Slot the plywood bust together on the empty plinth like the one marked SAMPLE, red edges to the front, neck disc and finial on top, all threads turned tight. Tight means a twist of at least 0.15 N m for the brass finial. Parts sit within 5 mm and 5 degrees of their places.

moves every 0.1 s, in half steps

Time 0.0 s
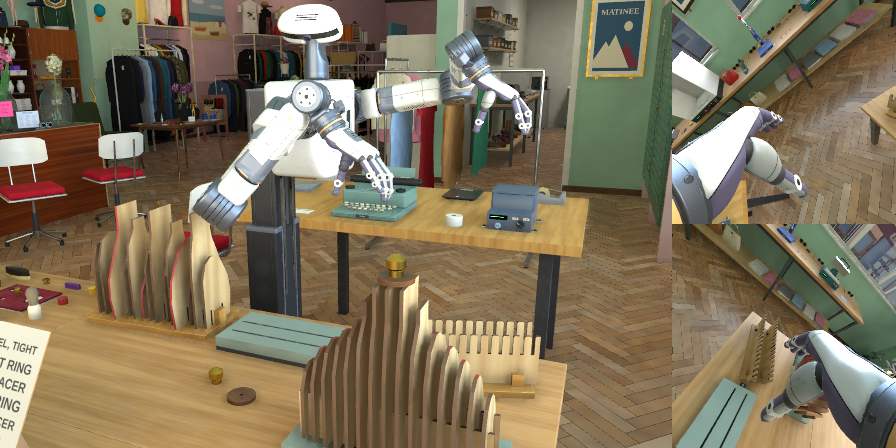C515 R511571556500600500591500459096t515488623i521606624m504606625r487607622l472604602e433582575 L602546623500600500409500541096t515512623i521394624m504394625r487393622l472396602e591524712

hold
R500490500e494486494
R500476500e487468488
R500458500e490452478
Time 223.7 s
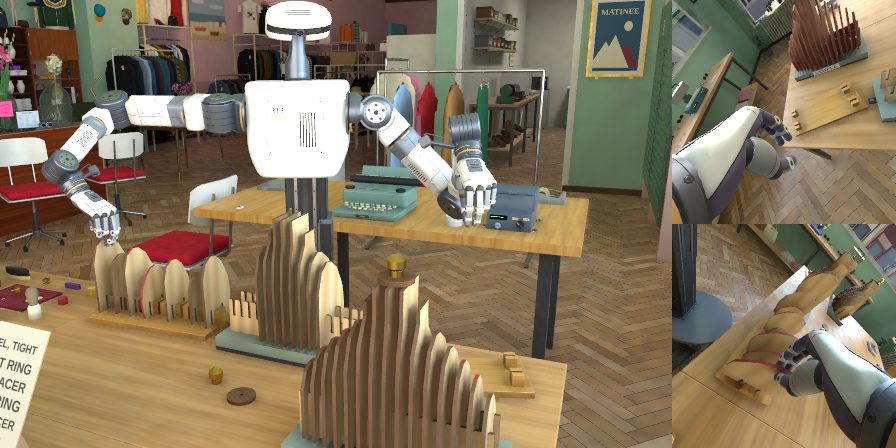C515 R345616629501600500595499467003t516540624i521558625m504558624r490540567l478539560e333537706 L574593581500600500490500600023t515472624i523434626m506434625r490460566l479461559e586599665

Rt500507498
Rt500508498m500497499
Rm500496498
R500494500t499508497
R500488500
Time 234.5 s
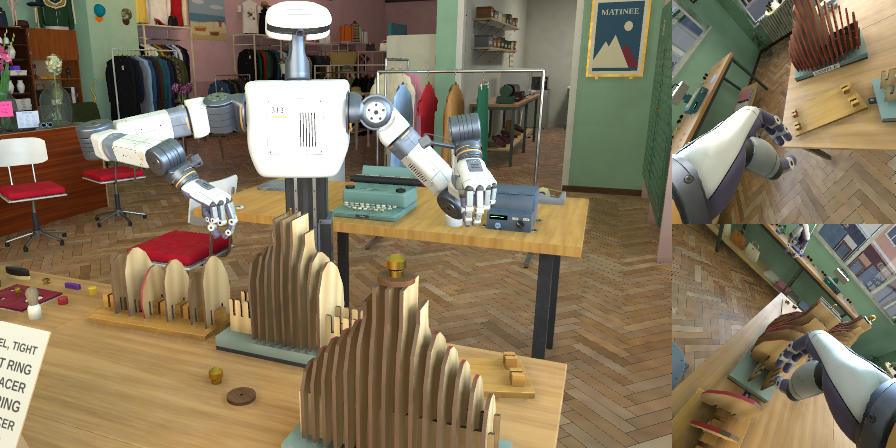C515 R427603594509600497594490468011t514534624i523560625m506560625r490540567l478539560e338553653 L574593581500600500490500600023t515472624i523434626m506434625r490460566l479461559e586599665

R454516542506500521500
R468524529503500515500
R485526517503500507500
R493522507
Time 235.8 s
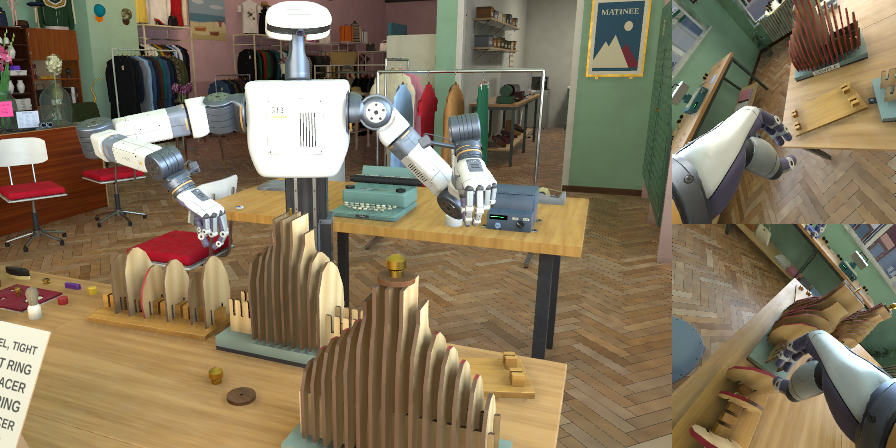C515 R421612600500600500595500468015t515532624i523562625m506562625r490540567l478539560e336553659 L574593581500600500490500600023t515472624i523434626m506434625r490460566l479461559e586599665

R496544499
R500540500500500500500
R500534500
R500522500
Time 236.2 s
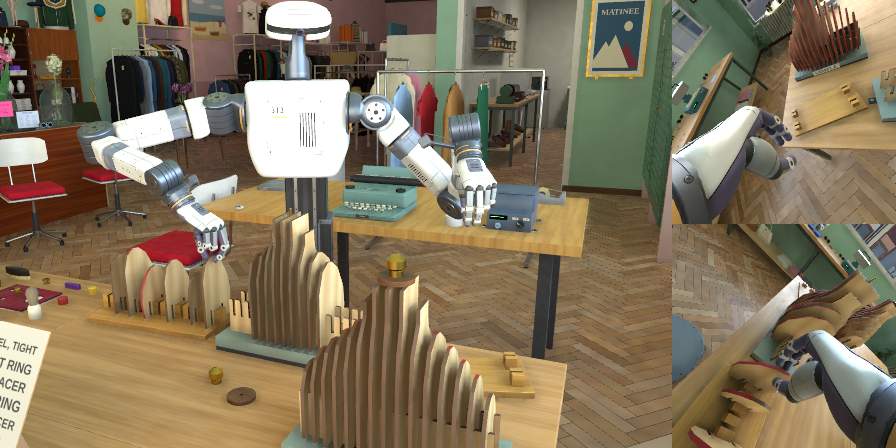C515 R420620600500600500595500468017t515531624i523563625m506564625r490540567l478539560e337556658 L574593581500600500490500600023t515472624i523434626m506434625r490460566l479461559e586599665

hold
hold
hold
Rt499502501i499498500m499498500
hold
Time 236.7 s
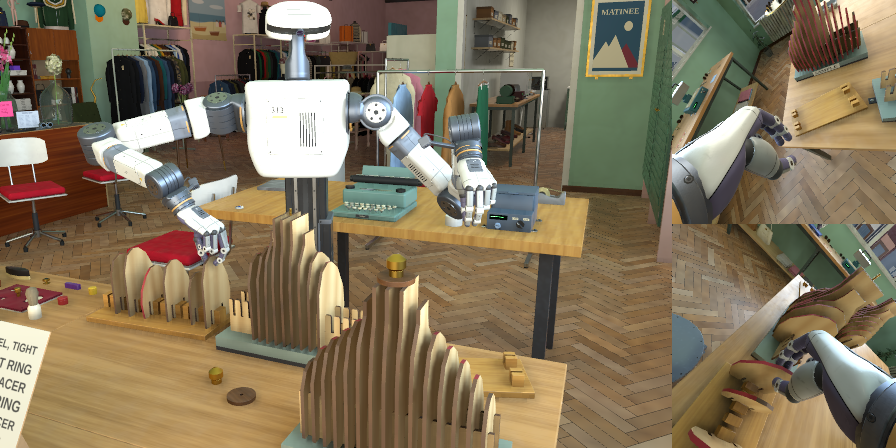C515 R420621600500600500595500468017t515531624i523563625m506563625r490540567l478539560e337556658 L574593581500600500490500600023t515472624i523434626m506434625r490460566l479461559e586599665

Rt500503500i499498500m499498500
Rt501505500i499498500m499497500
Rt501505499i499498500
Rt501505499m499497499
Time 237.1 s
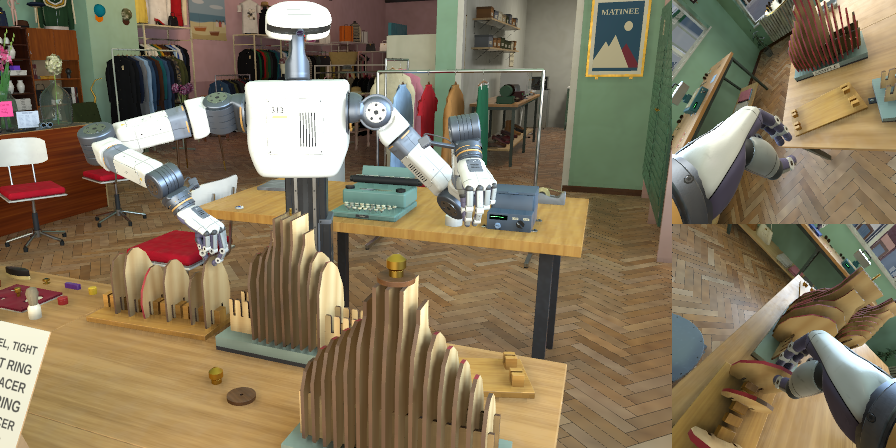C515 R420621600500600500595500468009t515536624i522560625m504560625r490540567l478539560e337556658 L574593581500600500490500600023t515472624i523434626m506434625r490460566l479461559e586599665

Rt501506499i500498500m500497499
Ri500498500m500497499
Rt500504499i500497499m500497499
Rt500506499m500497499
Rt500507498i499497499m500497499
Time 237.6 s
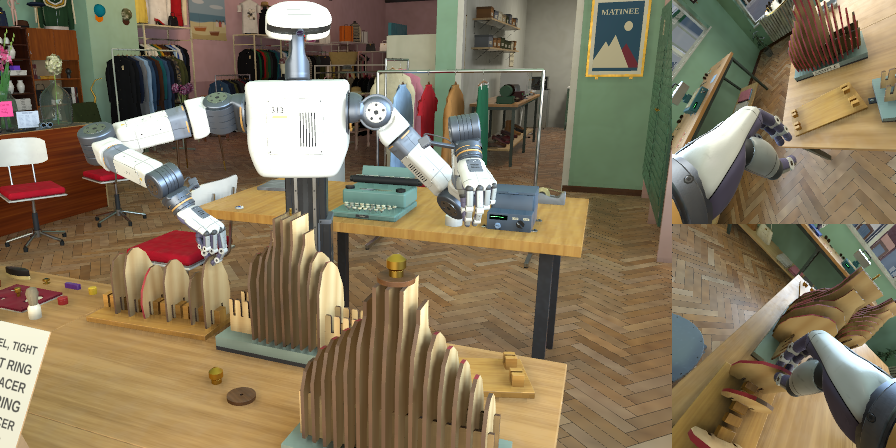C515 R420621600500600500595500468003t516540624i522558625m504557624r490540567l478539560e337556658 L574593581500600500490500600023t515472624i523434626m506434625r490460566l479461559e586599665

Rm500497499
Rt499508497
R500498500t499508497m501496498
R500492500t499508497
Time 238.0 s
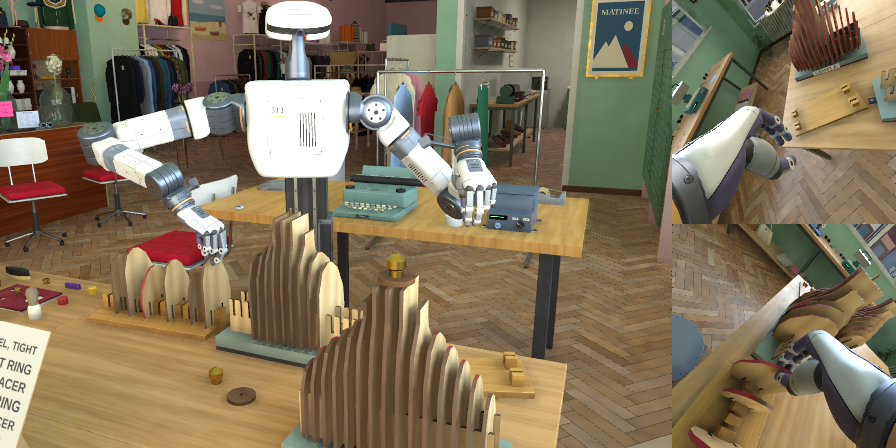C515 R420621600500600500595500468002t515541624i521559625m504558624r490540567l478539560e337556658 L574593581500600500490500600023t515472624i523434626m506434625r490460566l479461559e586599665

R500480500
R500468500
R500452500
R499438496e496476499
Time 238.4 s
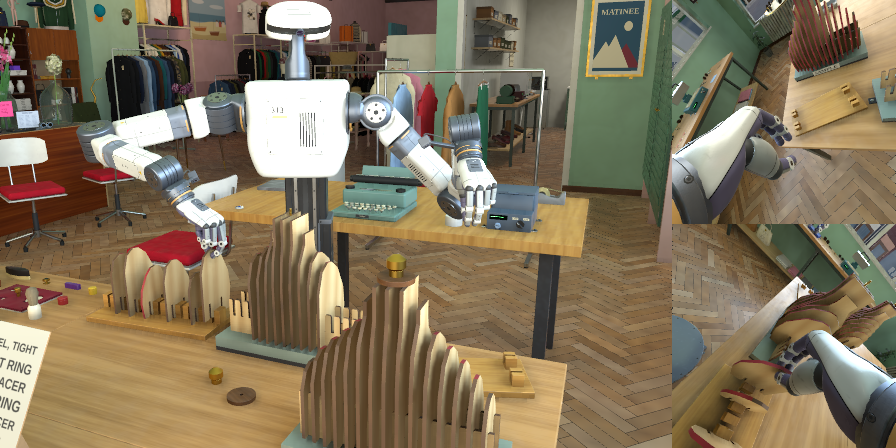C515 R420615600501600500595500468002t515541624i521559625m505558624r490540567l478539560e336554659 L574593581500600500490500600023t515472624i523434626m506434625r490460566l479461559e586599665

R498426491e494470499
R498420489
R501416486
R501414482
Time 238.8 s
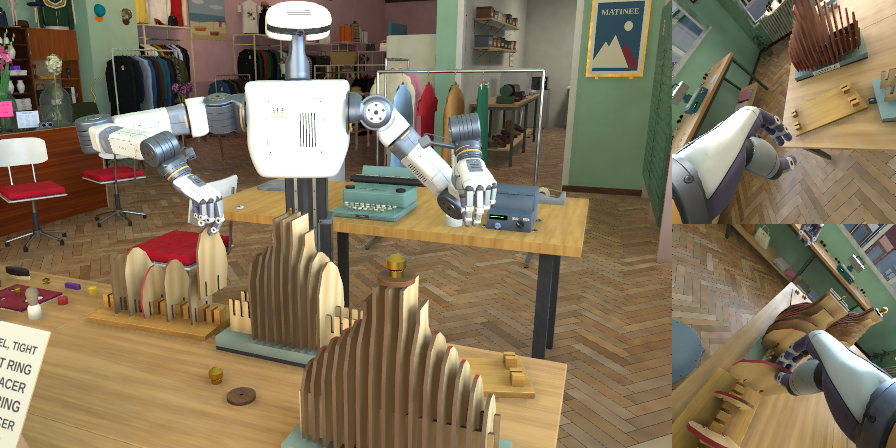C515 R420599598500600500595500468002t515541624i521559625m505557624r490540567l478539560e336549658 L574593581500600500490500600023t515472624i523434626m506434625r490460566l479461559e586599665

R507416483
R515418484
R523424488
R530432489
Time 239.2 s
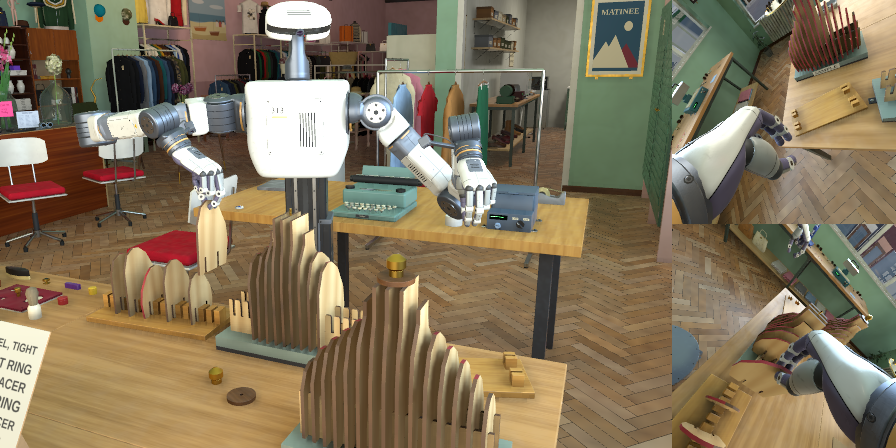C515 R422583595500600500595500468002t515541624i521559625m505557624r490540567l478539560e338545653 L574593581500600500490500600023t515472624i523434626m506434625r490460566l479461559e586599665

R540438493e521476455
R551444497e523476451
R561450501e526478450
R570458505e533480443
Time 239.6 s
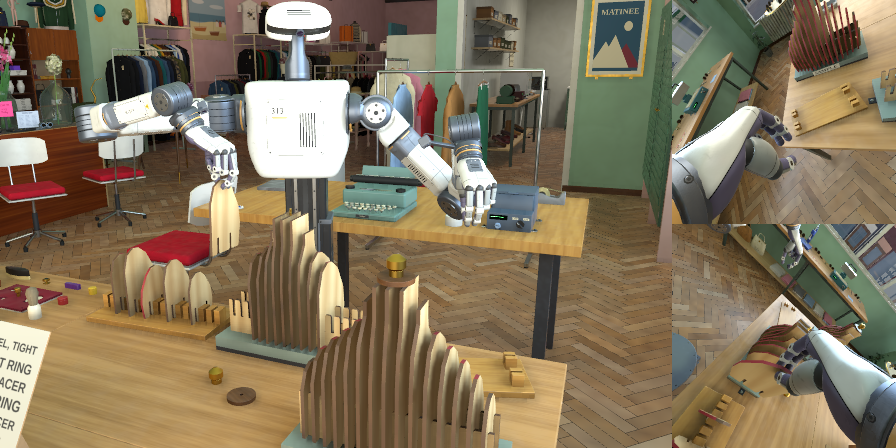C515 R432571594500600500595500468002t515541624i521559625m505557624r490540567l478539560e342541643 L574593581500600500490500600023t515472624i523434626m506434625r490460566l479461559e586599664

R578464508e542476439
R588470510502500498500
R596474510
R601480506
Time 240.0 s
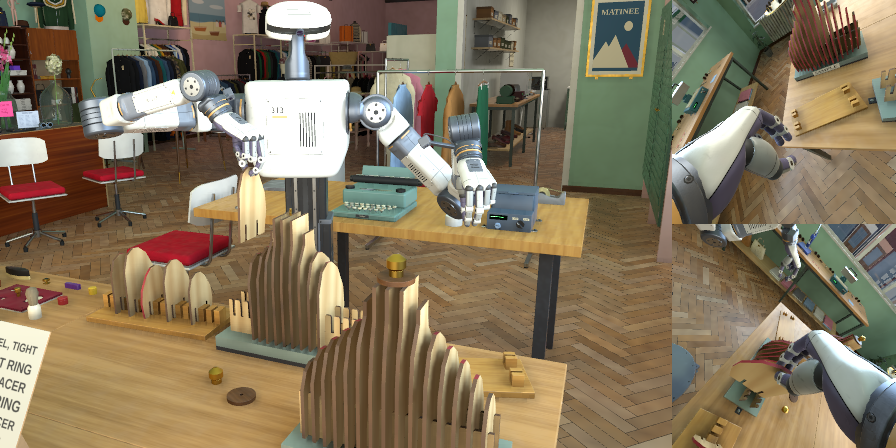C515 R449565596501600501595500468002t515541624i521559625m505557624r490540567l478539560e352537630 L574593581500600500490500600023t515472624i523434626m506434625r490460566l479461559e586599665

R605486505
R608490502
R606496497e587480437
R606500489e590480443
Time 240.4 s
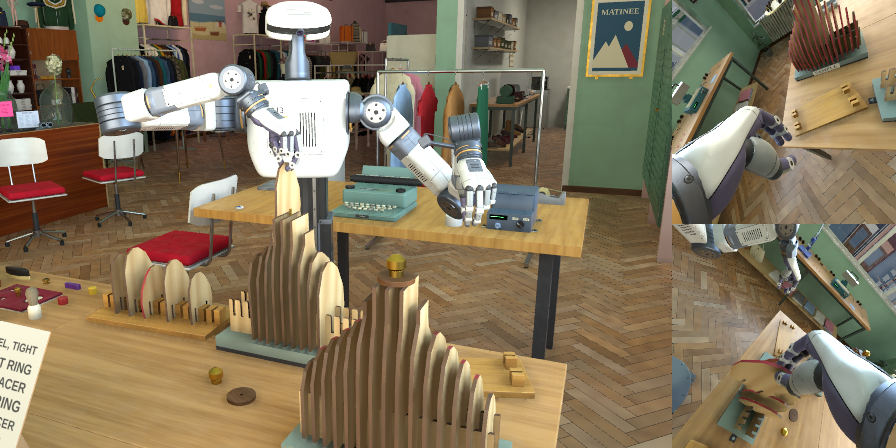C515 R471563596501600501595500468002t515541624i521559625m505557624r490540567l478539560e368533616 L574593581500600500490500600023t515472624i523434626m506434625r490460566l479461559e586599665

R605506483e591484450
R604510479500500498500
R599516472
R592520466498500498500
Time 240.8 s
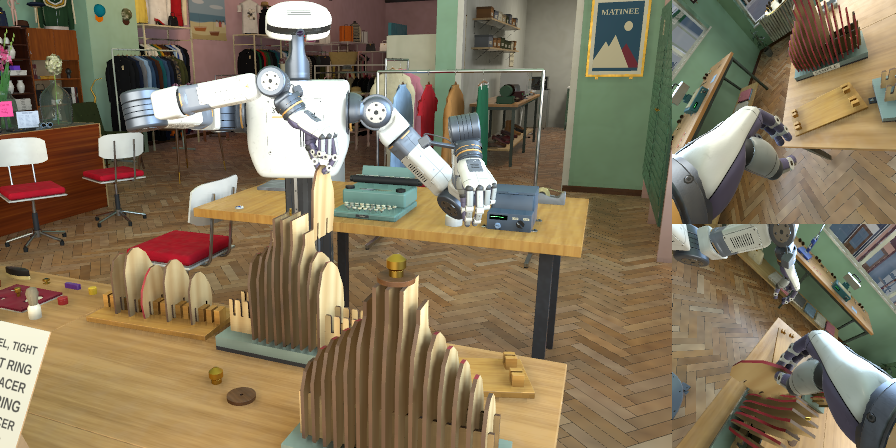C515 R492565592501600502595500468002t515541624i521559625m505557624r490540567l478539560e387531606 L574593581500600500490500600023t515472624i523434626m506434625r490460566l479461559e586599664

R582524462498500498500
R571528458
R555532455499500496500
R538536450e538522493
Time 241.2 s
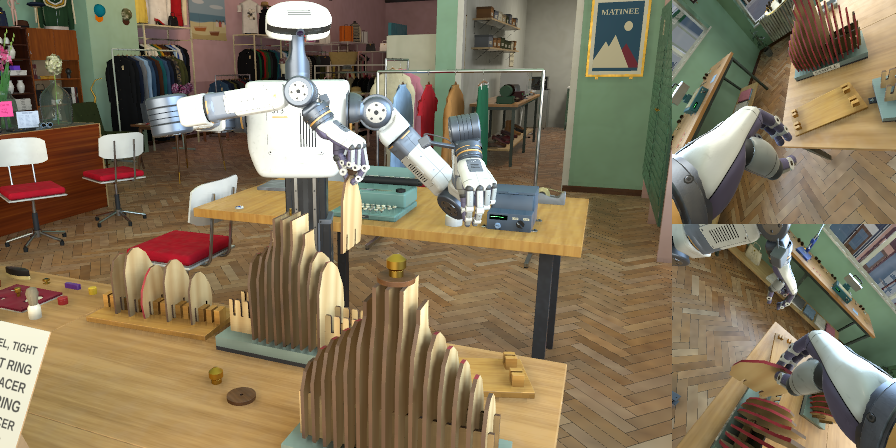C515 R507570584502600502595499468002t515541624i521559625m505557624r490540567l478539560e402535602 L574593581500600500490500600023t515472624i523434626m506434625r490460566l479461559e586599664

R520538447e523520496
R506540446
R492542446
R482542446
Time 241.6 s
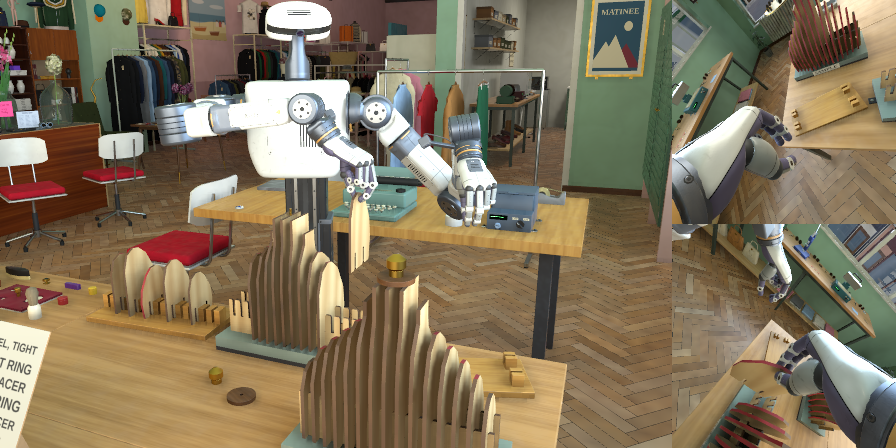C515 R509578573503600501595498469002t515541624i521559625m505557624r490540567l478539560e406539602 L574593581500600500490500600023t515472624i523434626m506434625r490460566l479461559e586599664

R473540446498500498500
R471540446
R469538447
R470538452
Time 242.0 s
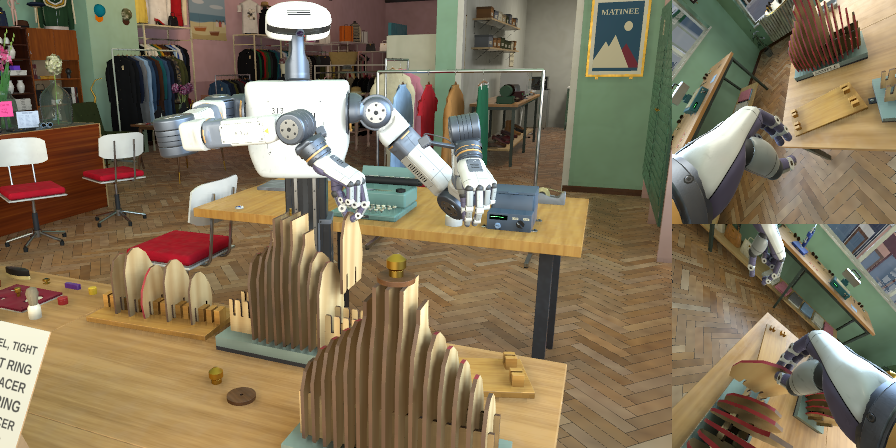C515 R504586562504600501595497469002t515541624i521559625m505557624r490540567l478539560e405546602 L574593581500600500490500600023t515472624i523434626m506434625r490460566l479461559e586599664

R472532456 Ll500500501
R476528465
R484518475
R491512484
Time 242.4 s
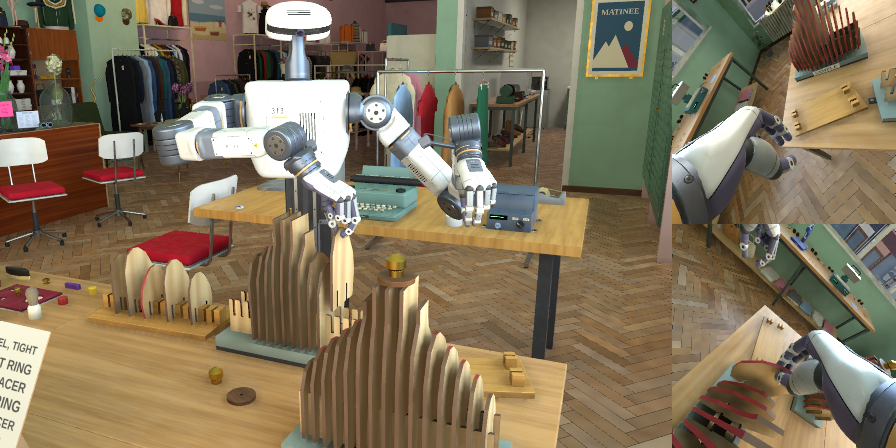C515 R499592555504600501595497469002t515541624i521559625m505557624r490540567l478539560e404550603 L574593581500600500490500600023t515472624i523434626m506434625r490460566l478461560e586599664

R496504491
hold
hold
hold
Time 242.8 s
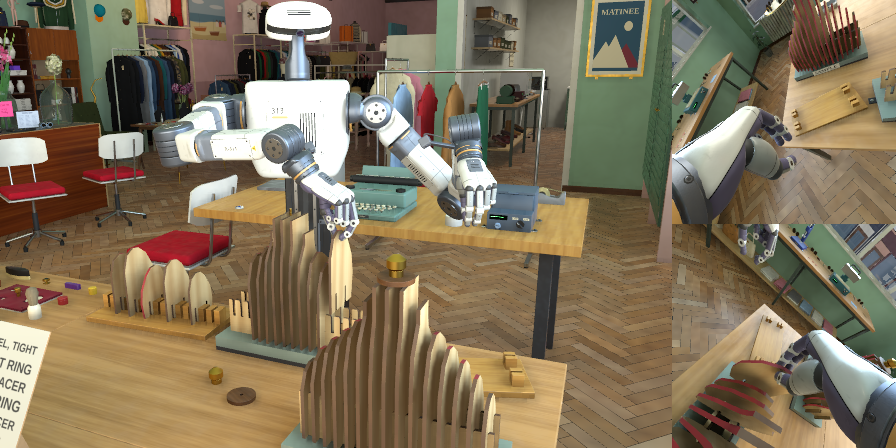C515 R498593554504600501595497469002t515541624i521559625m505557624r490540567l478539560e404550603 L574593581500600500490500600023t515472624i523434626m506434625r490460566l478461560e586599664

hold
hold
R498500502500502498500
R493504503e487496502
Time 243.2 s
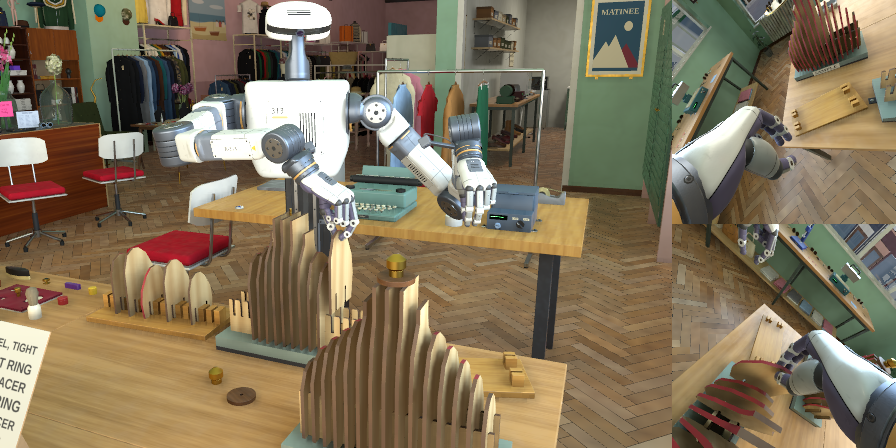C515 R498593554504600501595496468002t515541624i521559625m505557624r490540567l478539560e404550603 L574593581500600500490500600023t515472624i523434626m506434625r490460566l478461560e586599664

R493512503500502500500
R497520504
R500528502
R500532500
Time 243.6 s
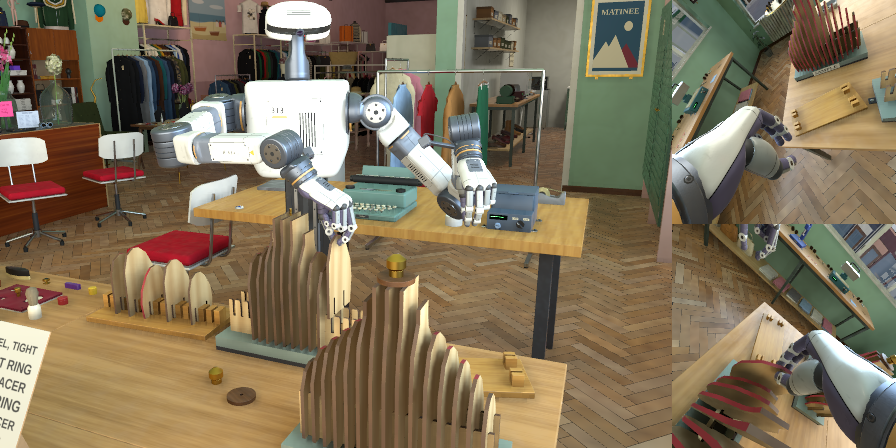C515 R497596554504600501594496467002t515541624i521559625m505557624r490540567l478539560e403551603 L574593581500600500490500600023t515472624i523434626m506434625r490460566l478461560e586599665

R498536500
R500538502
R500534500
R500530500
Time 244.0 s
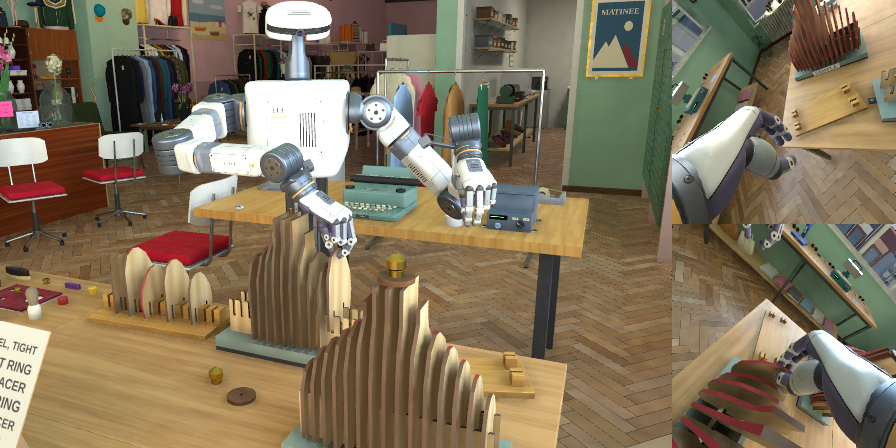C515 R497604554504600501594496467002t515541624i521559625m505557624r490540567l478539560e403556604 L574593581500600500490500600023t515472624i523434626m506434625r490460566l478461560e586599665

R500522500
R500518500
R500512500
hold
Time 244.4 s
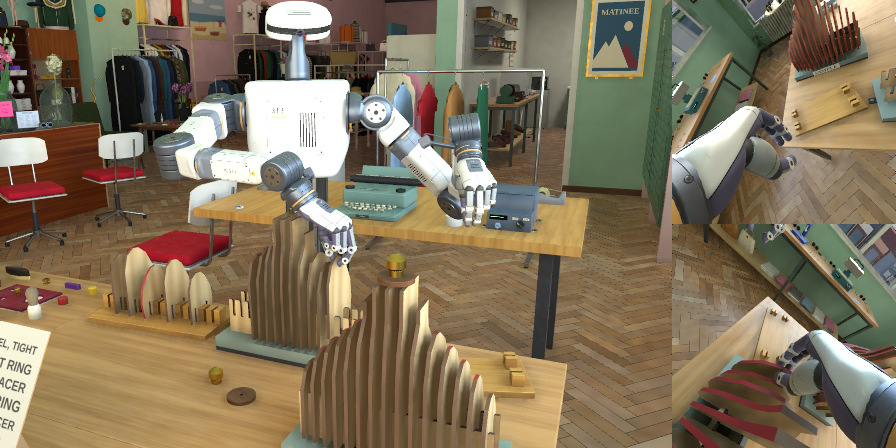C515 R497608554504600501594496467002t515541624i521559625m505557624r490540567l478539560e403558604 L574593581500600500490500600023t515472624i523434626m506434625r490460566l478461560e586599665

hold
hold
R500500500501500504500
R502502498504500511500
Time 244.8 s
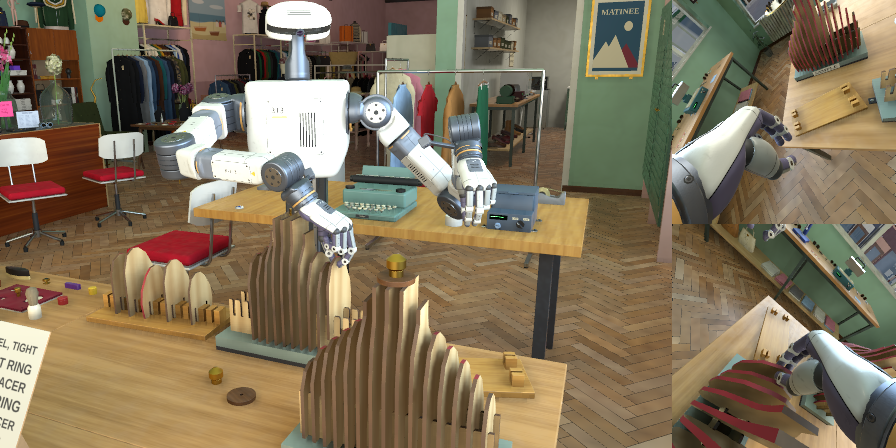C515 R497608554502600501594498467002t515541624i521559625m505557624r490540567l478539560e404558604 L574593581500600500490500600023t515472624i523434626m506434625r490460566l478461560e586599665

R504504499507500520500
R507506497509500526500
R509508498510500532500
R509508498512500535500
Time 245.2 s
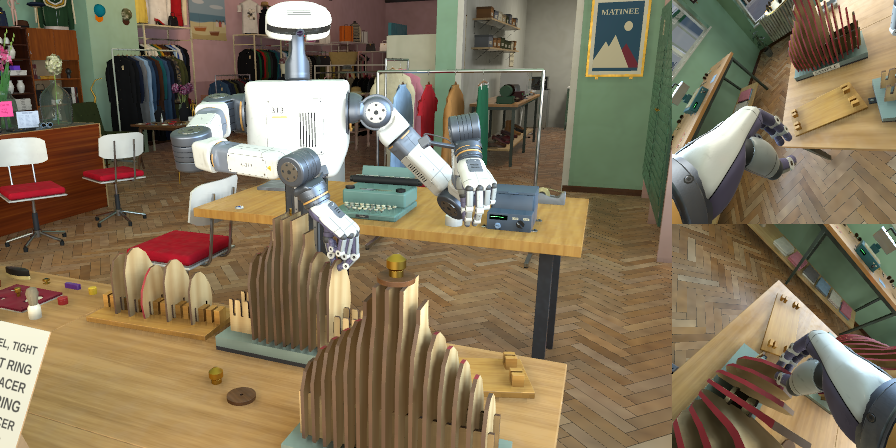C515 R498610554483598508593518468002t515541624i521559625m505557624r490540567l478539560e414553602 L574593581500600500490500600023t515472624i523434626m506434625r490460566l478461560e586599665

R506508499510500532500
R504508499508500524500
R500510498505500515500
R500510498
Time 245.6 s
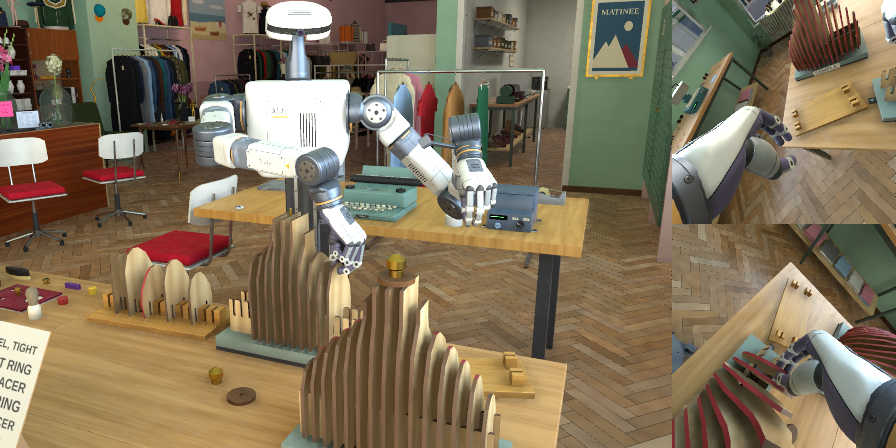C515 R498611554469594514589533469003t515540624i521559625m505557624r490540567l478539560e426551603 L574593581500600500490500600023t515472624i523434626m506434625r490460566l478461560e586599664

R500510500
R500512502500500502500e500498502
R500512502
R500512500
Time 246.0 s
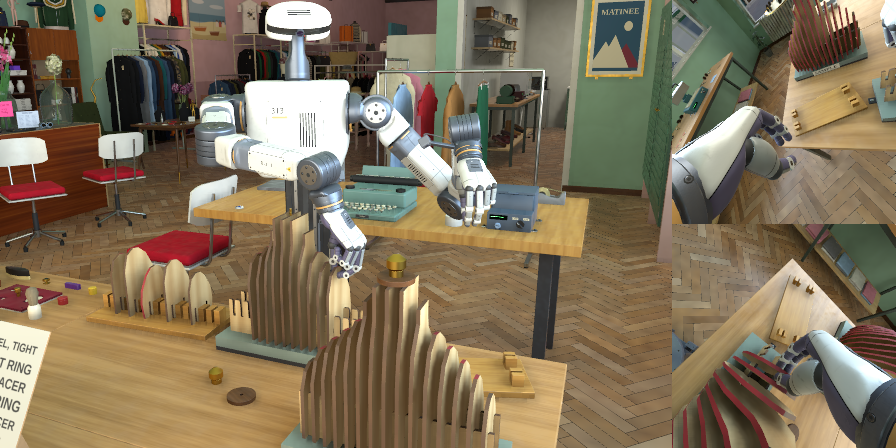C515 R498613554468594513589534469003t515540624i521559625m505557624r490540567l478539560e427551603 L574593581500600500490500600023t515472624i523434626m506434625r490460566l478461560e586600664

R500512500
R500512500
R500512500
R500510500
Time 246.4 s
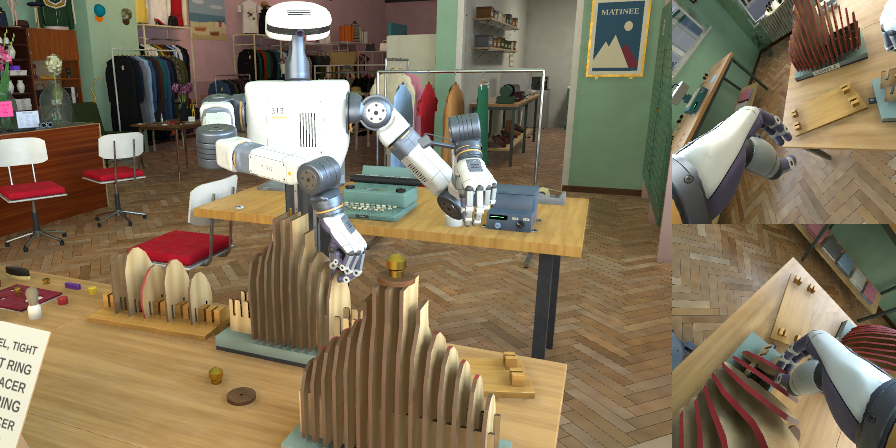C515 R498616554469594513589534469003t515540624i521559625m505557624r490540567l478539560e428552603 L574593581500600500490500600023t515472624i523434626m506434625r490460566l478461560e586599664

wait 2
Rt500505498i500498499m500498499
R500500500t500501500i500499500m500499500
R502492498t500498500i500502500m500502500
R502478498m500503500
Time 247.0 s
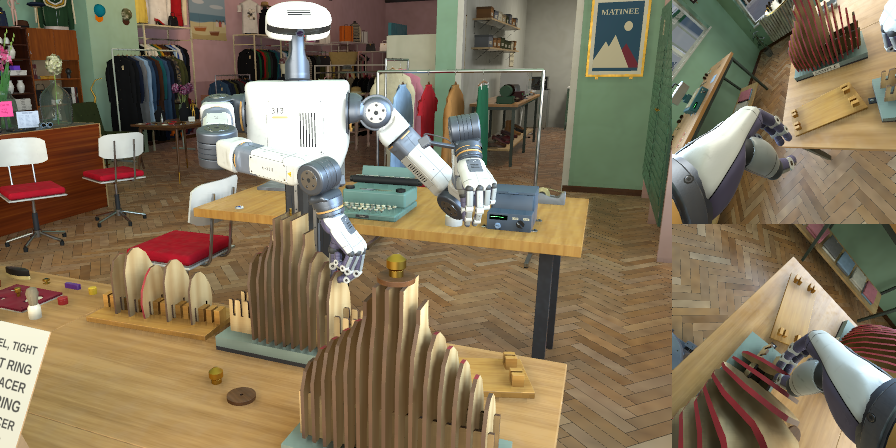C515 R498616554468594513589534469005t515538625i521559625m504557624r490540567l478539560e428552603 L574593581500600500490500600023t515472624i523434626m506434625r490460566l478461560e586600664

R502462498i500502500m500502500
R500448500m500500501
R499440504t500497500i501498500m500498500
R496436511500500498500t500496500i502499500m501499501
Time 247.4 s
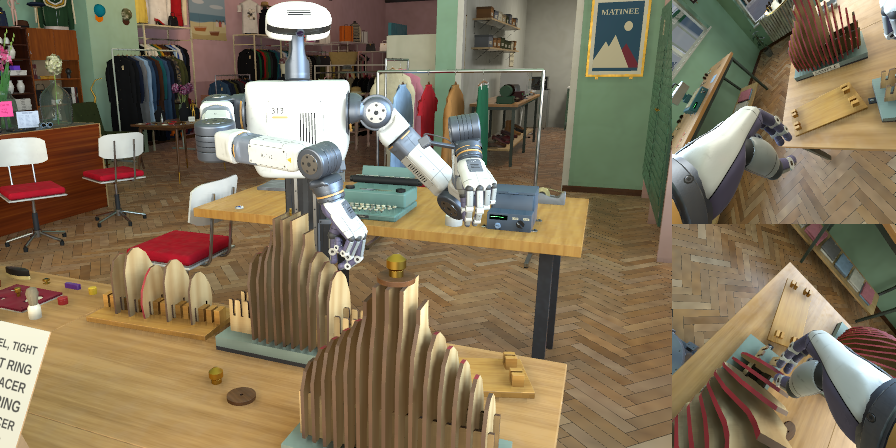C515 R498606554468594513589534469007t515537624i521561625m504559624r490540567l478539560e427548602 L574593581500600500490500600023t515472624i523434626m506434625r490460566l478461560e586599664

R489444528m501501501e456464494
R479454545498500498500m501502501
R472470566498500498500i501500500
R464484583499500496500m501501500
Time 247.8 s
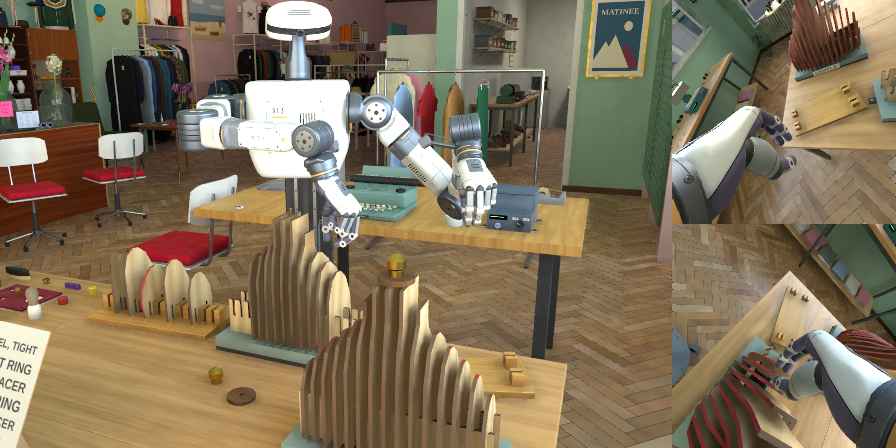C515 R495597562470595512589532469011t515534624i523560625m506560625r490540567l478539560e416542601 L574593581500600500490500600023t515472624i523434626m506434625r490460566l478461560e586599665

R458494594499500494500
R454498597499500494500
R448498592499500494500e412496516
R446498584e417492519
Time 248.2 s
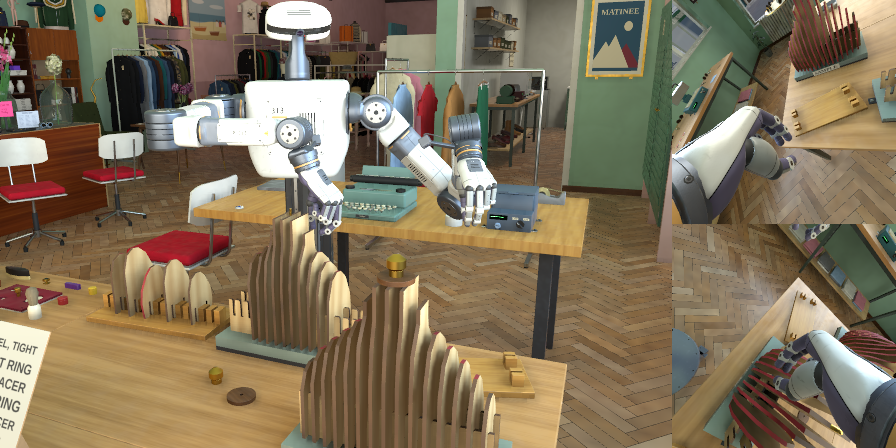C515 R486596581474596510591528468011t515534624i524560625m506560625r490540567l478539560e397541603 L574593581500600500490500600023t515472624i523434626m506434625r490460566l478461560e586599665

R440498570501500496500e418494524
R432500561501500496500
R425498545499500494500
R418500536499500494500
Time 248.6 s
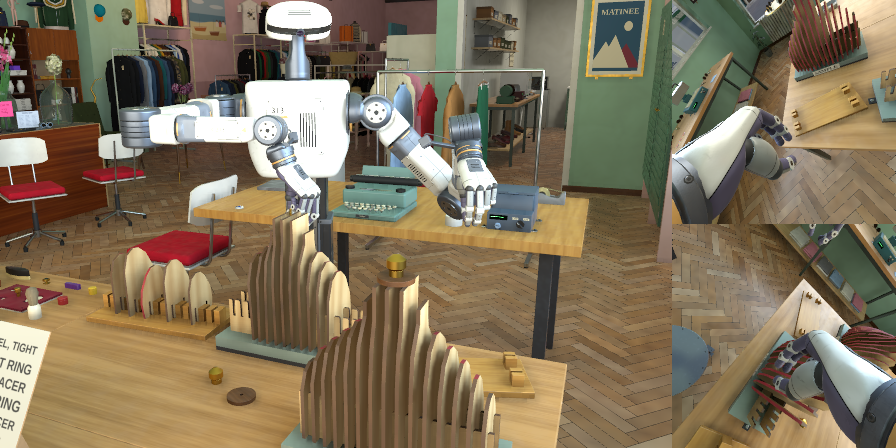C515 R473595593477597509592524468011t515534624i524560625m506560625r490540567l478539560e380541609 L574593581500600500490500600023t515472624i523434626m506434625r490460566l478461560e586599665

R408500526499498494500
R399500516499498496500
R393498509499500496500e401498575
R387498504499500494500
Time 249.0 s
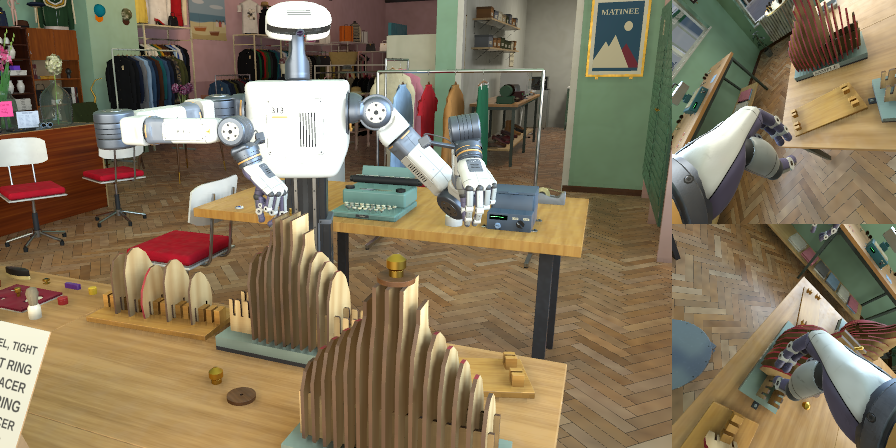C515 R453595597481598508593520468011t515534624i524560625m506560625r490540567l478539560e360542622 L574593581500600500490500600023t515472624i523434626m506434625r490460566l478461560e586600664

R386498501499500494500
R386498501497500493500
R388500502497500495500
R388500502499500496500e439498600
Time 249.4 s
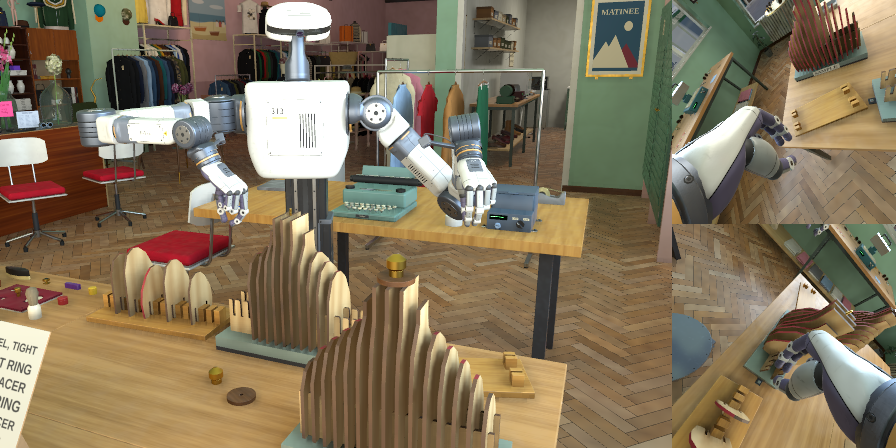C515 R430595598486599505594515468011t515534624i524560625m506560625r490540567l478539560e343543642 L574593581500600500490500600023t515472624i523434626m506434625r490460566l478461560e587600664

R387500504499500496500e449494600
R385502507499500494500e457494602
R387506516497500493500e465496603
R388506522497500493500e470494604
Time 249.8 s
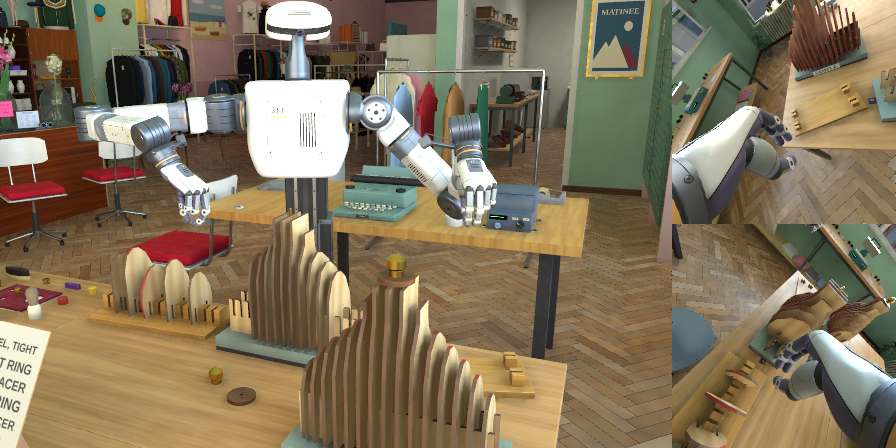C515 R408595599491599504594510468011t515534624i524560625m506560625r490540567l478539560e334542663 L574593581500600500490500600023t515472624i523434626m506434625r490460566l478461560e586600665

R393510529497498495500e479492600
R395514538499498496500
R398518546499500494500
R403520553497500493500
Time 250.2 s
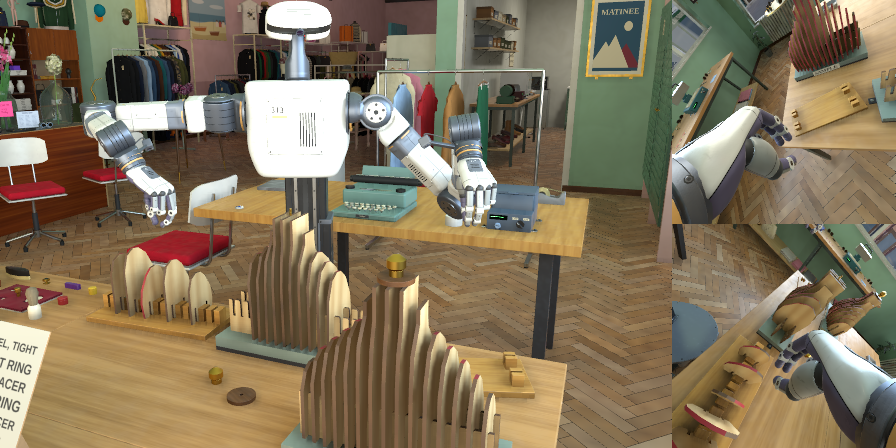C515 R387598606495600502595505468011t515534624i524560625m506560625r490540567l478539560e331540683 L574593581500600500490500600023t515472624i523434626m506434625r490460566l478461560e586599665

R410524559497500493500
R418526556499500496500
R434532547499500496500
R451536534
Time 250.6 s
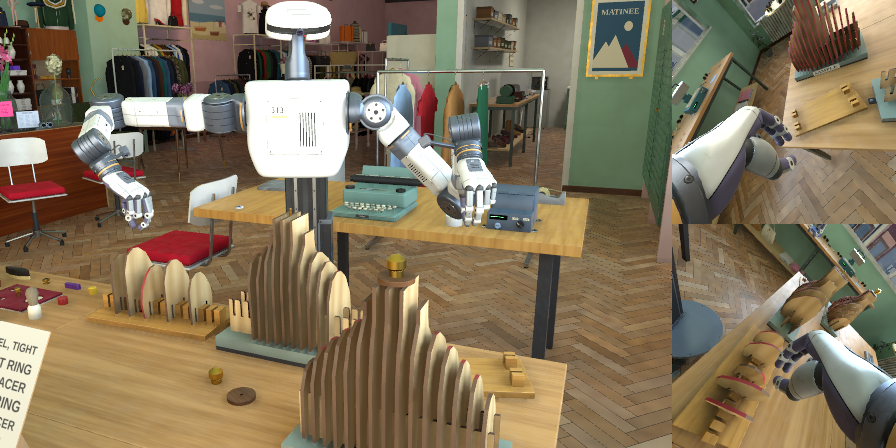C515 R370603617499600500595501468011t515534624i524560625m506560625r490540567l478539560e331537699 L574593581500600500490500600023t515472624i523434626m506434625r490460566l478461560e586599665

R472534519
R486526510
R495514503
R498506502500500500500
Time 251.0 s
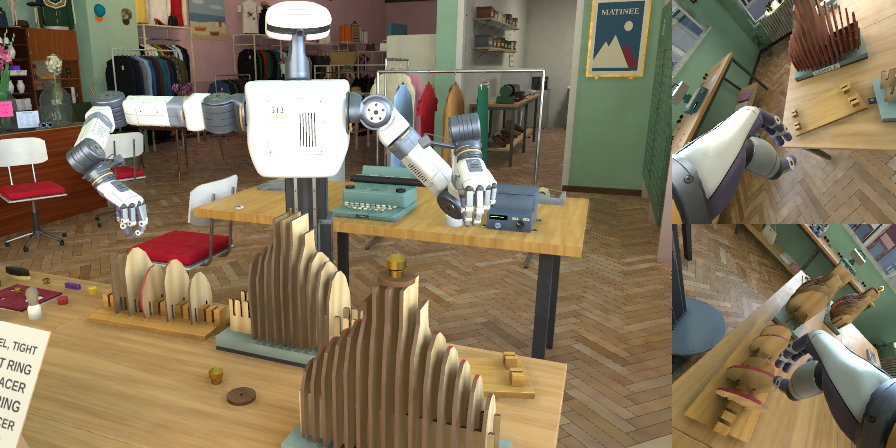C515 R366609620500600500595500468011t515534624i524560625m506560625r490540567l478539560e332536701 L574593581500600500490500600023t515472624i523434626m506434625r490460566l478461560e586599665

hold
hold
hold
R504518501t500497500i500503500m500503500
R506536501
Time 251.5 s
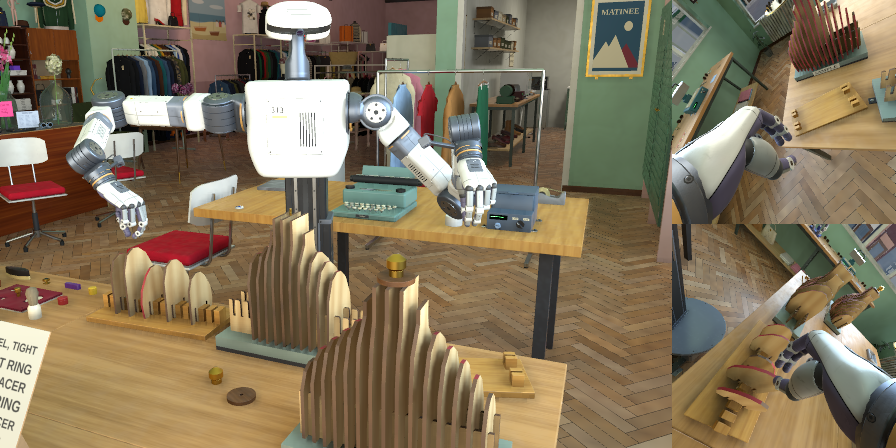C515 R366610620500600500595500468012t515533624i524560625m506561625r490540567l478539560e332536701 L574593581500600500490500600023t515472624i523434626m506434625r490460566l478461560e586599665

R504546503t500497500i500503500
R502544500
R500540500
R502534500
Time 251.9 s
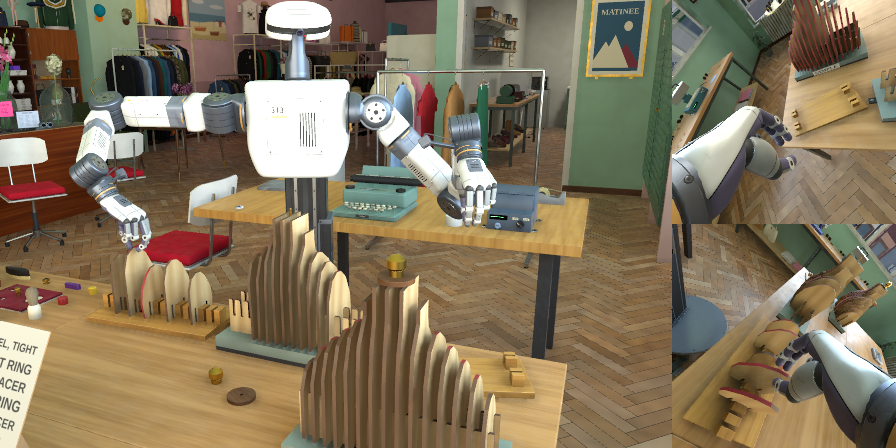C515 R367619620500600500595500468017t515531624i524563625m506563625r490540567l478539560e331537698 L574593581500600500490500600023t515472624i523434626m506434625r490460566l478461560e586599665

R500520500
hold
hold
R500500502
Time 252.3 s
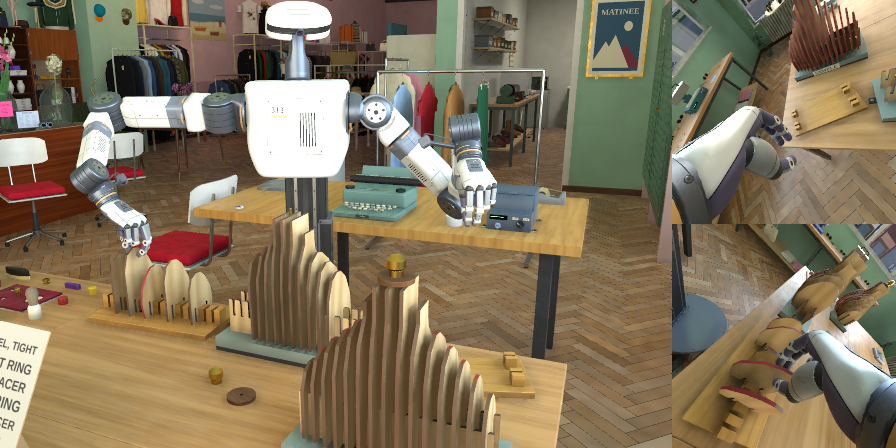C515 R367621620500600500595500468017t515531624i524563625m506563625r490540567l478539560e331538697 L574593581500600500490500600023t515472624i523434626m506434625r490460566l478461560e586599665

hold
Rt500502501i499498500m499498500
hold
Rt500503500i499498500m499497500
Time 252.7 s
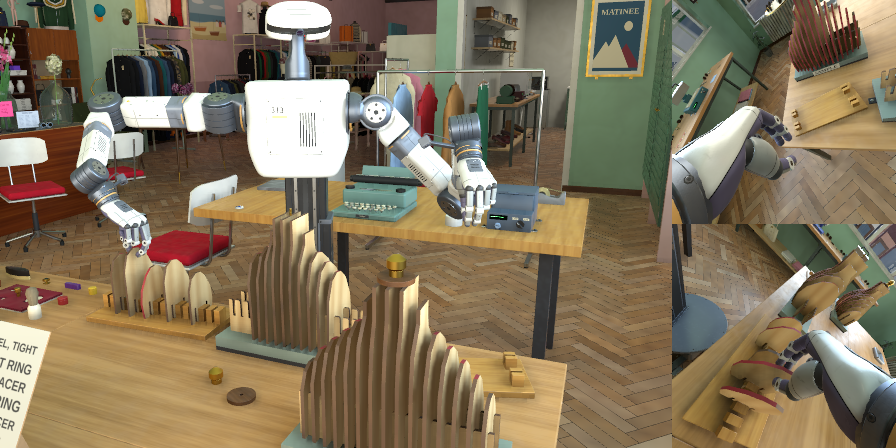C515 R367621621500600500595500468014t515532625i523561625m506561625r490540567l478539560e331538697 L574593581500600500490500600023t515472624i523434626m506434625r490460566l478461560e586599665

Rt500505499i499498500m499497499
Rt501506499i499498500m499497499
Ri499498500m499497499
Rt501504500i499498500m499497500
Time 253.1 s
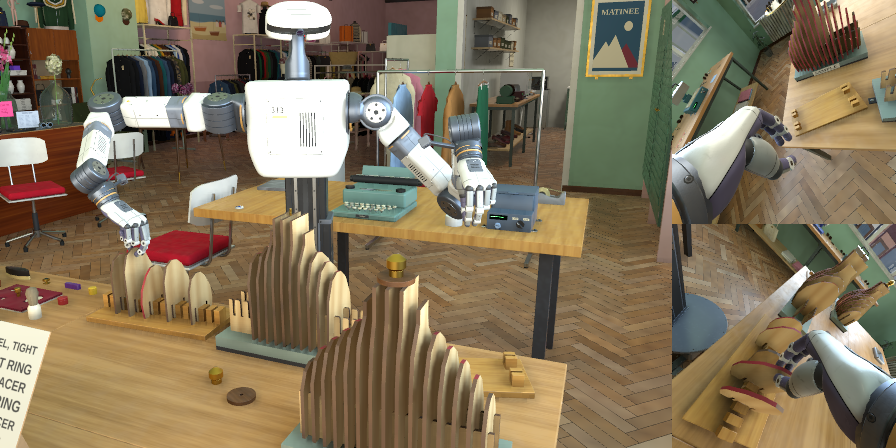C515 R367621621500600500595500468006t516538624i522559625m504558624r490540567l478539560e331538697 L574593581500600500490500600023t515472624i523434626m506434625r490460566l478461560e586599665

Rt501505500i500498500m500497500
Rt501505499i500497499m500497499
Rt500507498i500496499m500496498
Rt500508498
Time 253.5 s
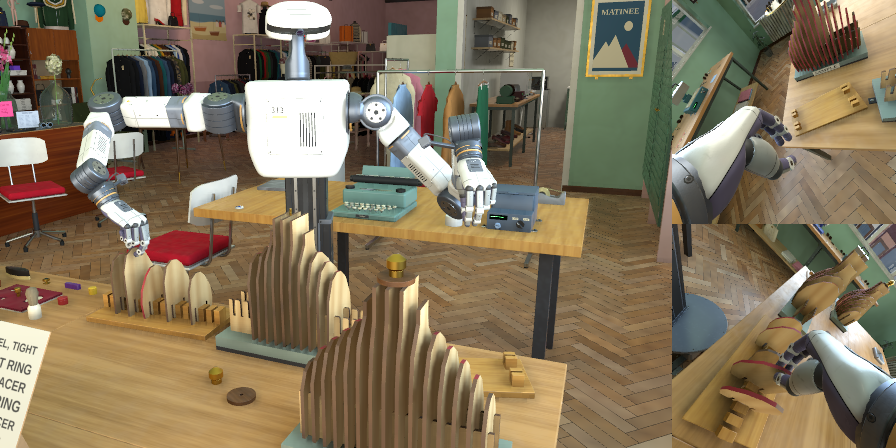C515 R367621621500600500595500468003t516540624i522558625m504557624r490540567l478539560e331538697 L574593581500600500490500600023t515472624i523434626m506434625r490460566l478461560e586599665

Rt499508498m500496498
Rt499508497
Rt499508497
R500496498
R500488498
R500474500
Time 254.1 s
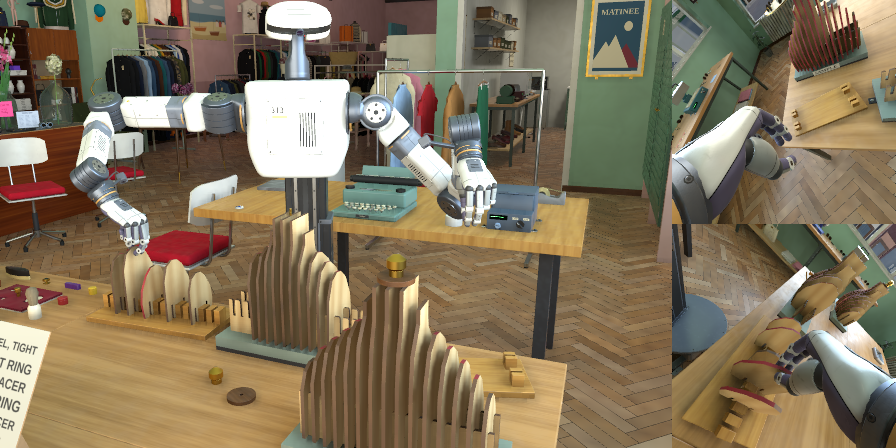C515 R367620620500600500595500468002t515540624i522558625m504557624r490540567l478539560e331538697 L574593581500600500490500600023t515472624i523434626m506434625r490460566l478461560e586599665

R500460502e501498518
R502446502e502502523
R502432500
R502422500500500498500
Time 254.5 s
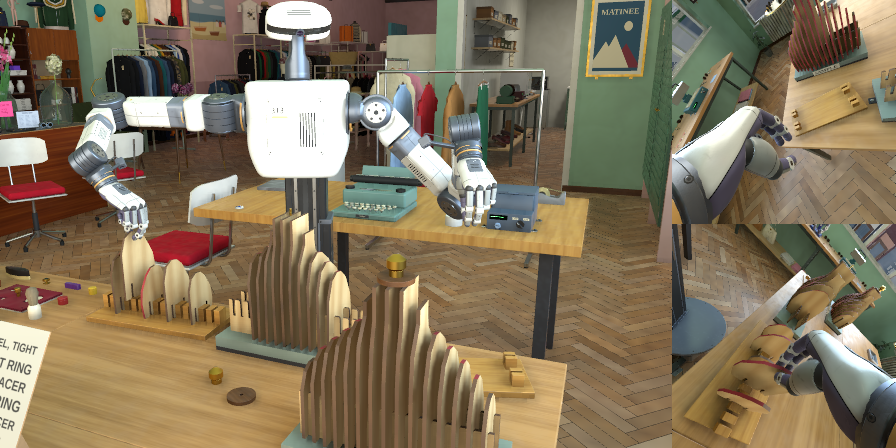C515 R367608621500600500595500468002t515540624i522558625m504557624r490540567l478539560e332537701 L574593581500600500490500600023t515472624i523434626m506434625r490460566l478461560e586599664

R506416499
R511414498
R515414495
R522420490
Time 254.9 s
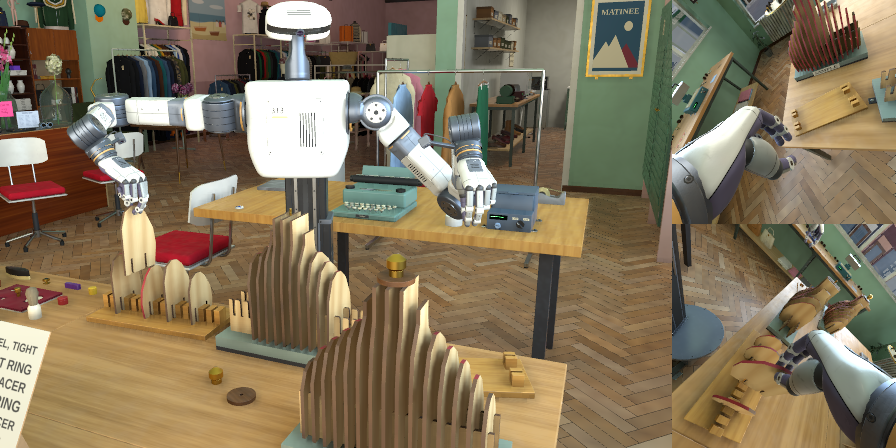C515 R369591620500600500595500468002t515540624i522558625m504557624r490540567l478539560e332537704 L574593581500600500490500600023t515472624i523434626m506434625r490460566l478461560e586599664

R527424485
R535434478
R542444473
R551454467
